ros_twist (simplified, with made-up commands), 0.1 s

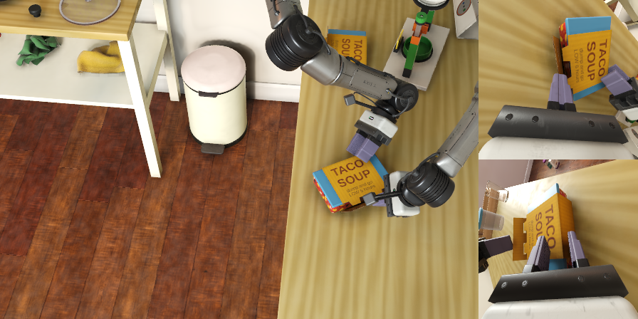R 461 57 54, 70 -48 -53, -72 -45 -53, 34. L 612 110 74, -25 -47 -85, -92 -15 36, 0. Base. Camera 1450 -71 1354, -58 -10 -81, -13 99 -3

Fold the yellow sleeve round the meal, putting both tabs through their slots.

right_twist: {linear: {x: 0.000, y: 0.000, z: 0.000}, angular: {x: 0.00, y: 0.00, z: 0.00}}
right_gripper: {position: 0.034}
left_twist: {linear: {x: -0.057, y: -0.030, z: 0.014}, angular: {x: -0.04, y: 0.14, z: -0.24}}
left_gripper: {position: 0.000}
cmd_vel: {linear: {x: 0.000, y: 0.000}, angular: {z: 0.00}}
